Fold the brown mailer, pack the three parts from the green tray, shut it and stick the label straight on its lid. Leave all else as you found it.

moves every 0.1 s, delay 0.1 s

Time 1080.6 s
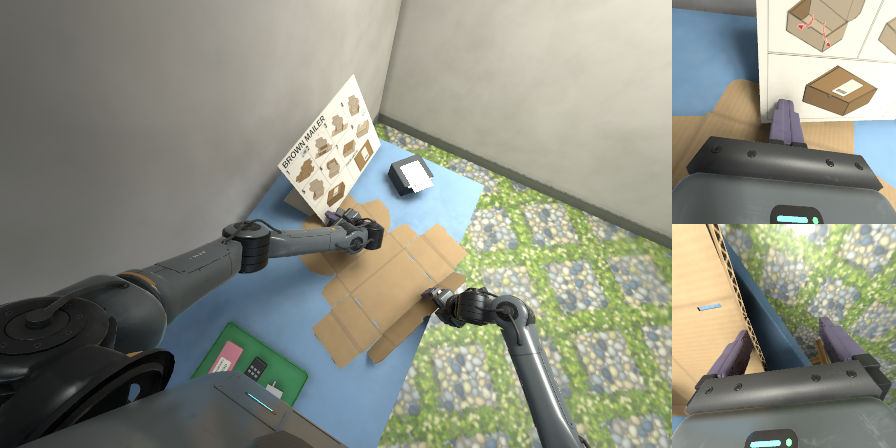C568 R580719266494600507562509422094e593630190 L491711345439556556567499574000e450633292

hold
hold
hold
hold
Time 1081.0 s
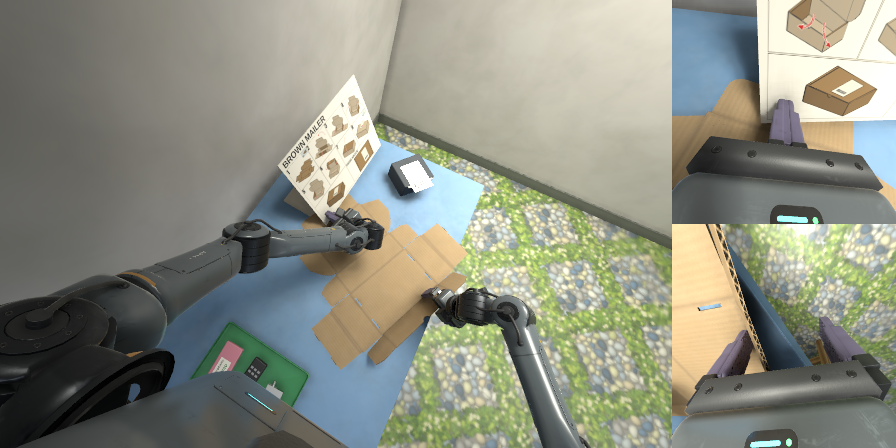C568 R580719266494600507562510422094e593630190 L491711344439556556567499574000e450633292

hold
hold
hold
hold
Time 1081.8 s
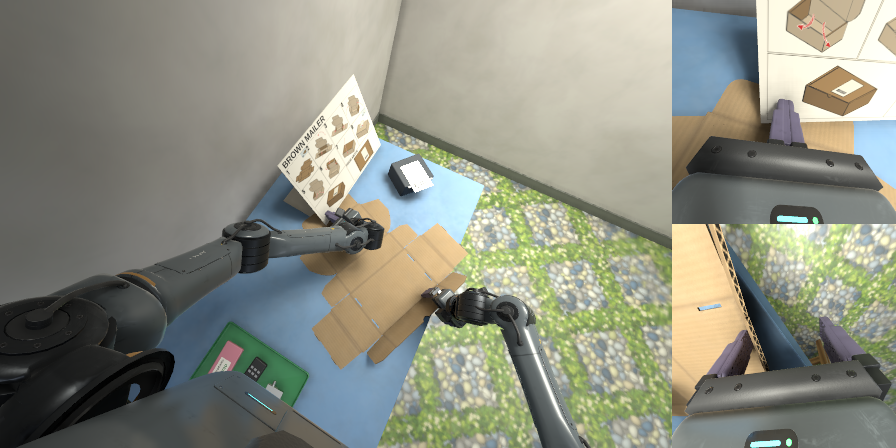C568 R580719266494600507562509422094e593630190 L491711345439556556567499574000e450633292

hold
hold
L475509514
hold
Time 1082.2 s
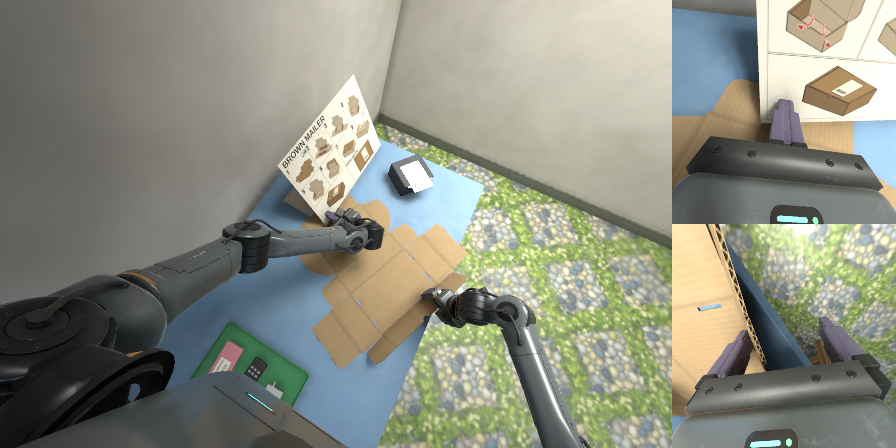C568 R580719266494600507562510422094e593630190 L491711345439556556567499574000e450633292

hold
hold
hold
hold
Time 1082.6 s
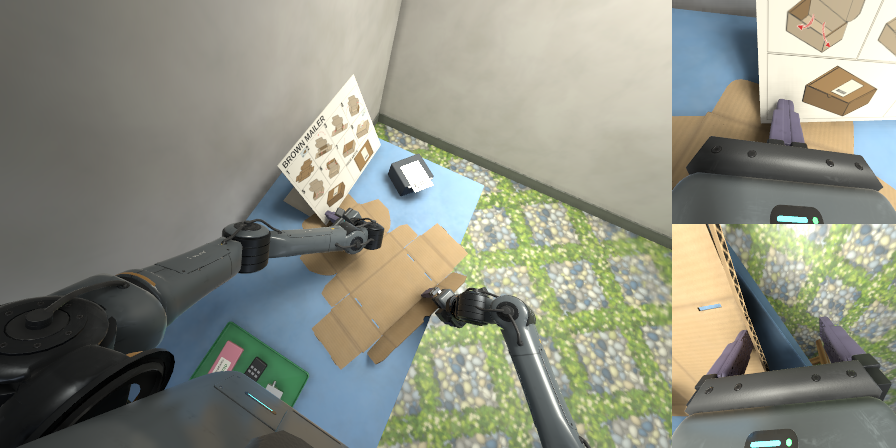C568 R580719266494600507562509422094e593630190 L491711345439556556567499574000e450633292

hold
hold
hold
hold
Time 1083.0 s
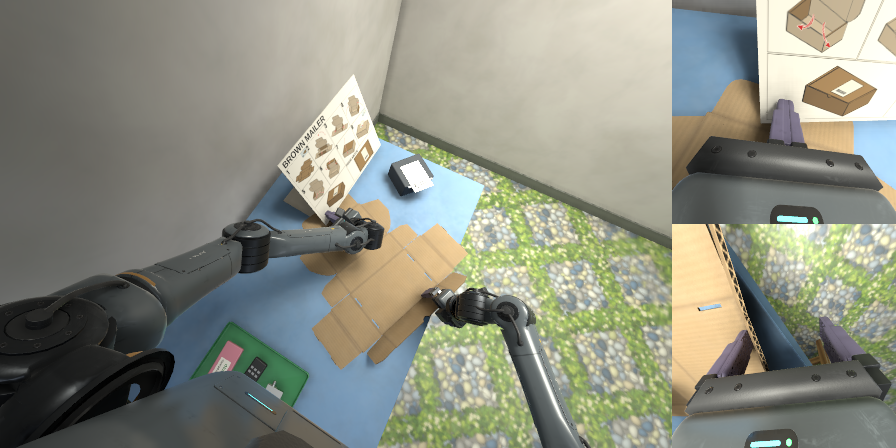C568 R580719266494600507562510422094e593630190 L491711345439556556567499574000e450633292

L475509514
hold
hold
hold
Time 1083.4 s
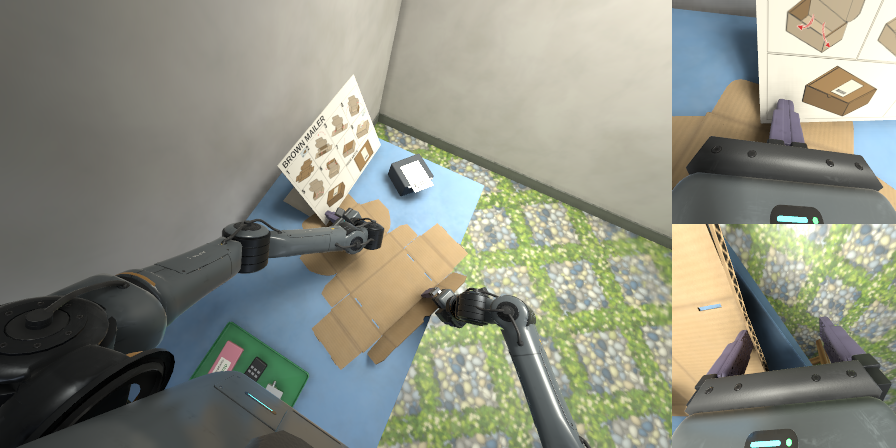C568 R580719266494600507562510422094e593630190 L491711345439556556567499574000e449633292

hold
hold
hold
hold
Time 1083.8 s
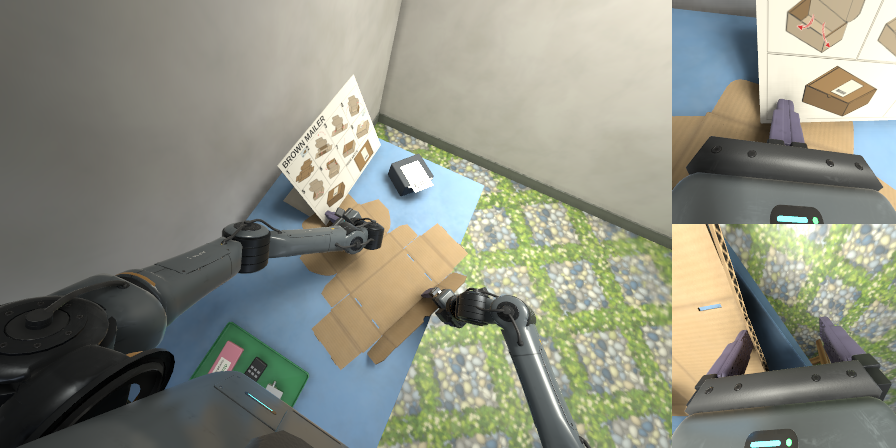C568 R580719266494600507562509422094e593630190 L491711345439556556567499574000e450633292

hold
R512517479
hold
hold
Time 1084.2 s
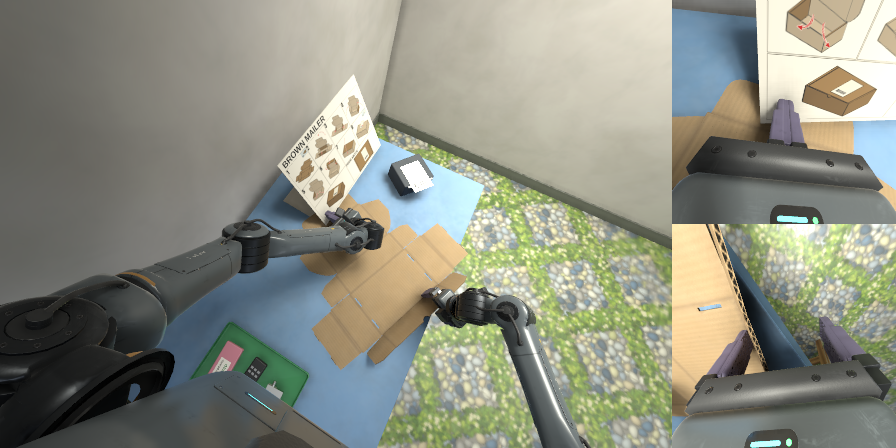C568 R580719266494600507562509422094e593630190 L491711345439556556567499574000e449633292

hold
hold
hold
hold
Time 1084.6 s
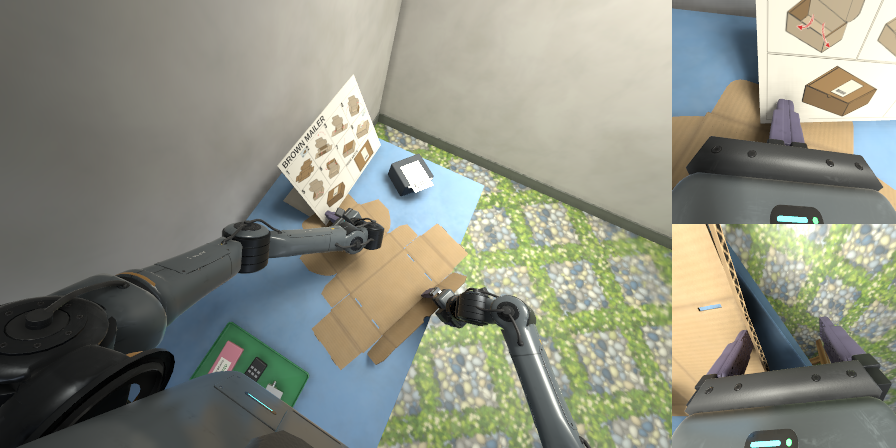C568 R580719264494600507561510422094e593630188 L492711343439556556567499574000e450634291

hold
hold
hold
hold
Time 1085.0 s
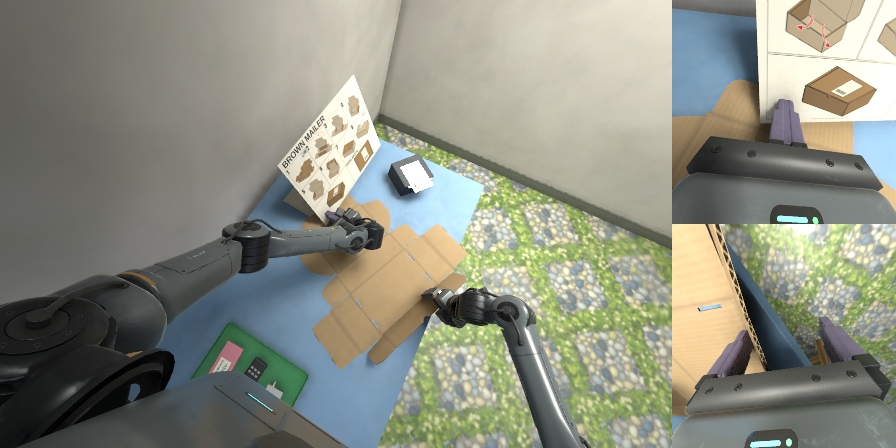C568 R580719264494600507561510422094e593630188 L492711343439556556567499574000e450634291

hold
hold
hold
hold
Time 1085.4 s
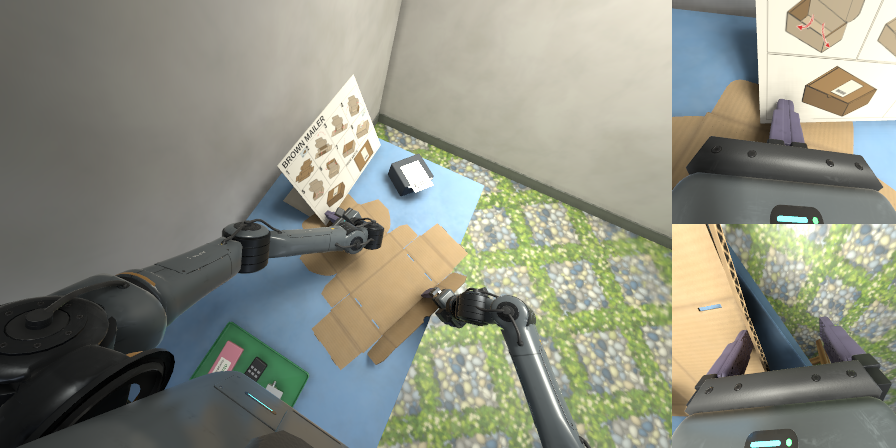C568 R580719266494600507562509422094e593630190 L491711345439556556567499574000e450633292

hold
hold
hold
hold
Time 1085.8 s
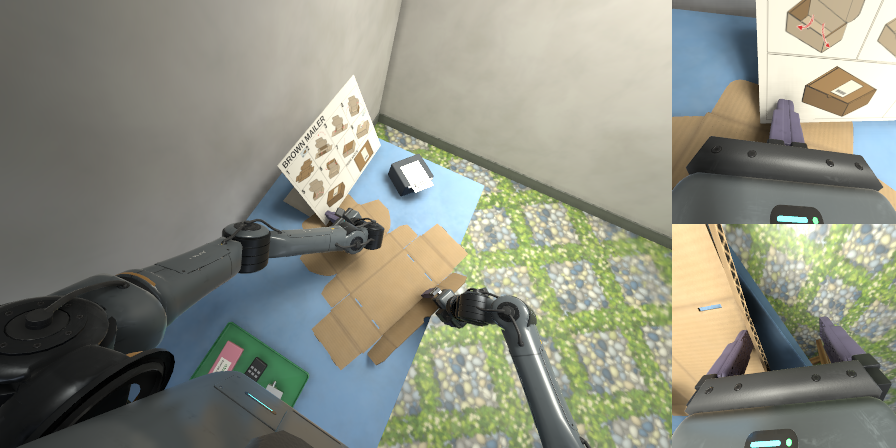C568 R580719264494600507561510422094e593630188 L492711343439556556567499574000e450634291

hold
hold
hold
hold
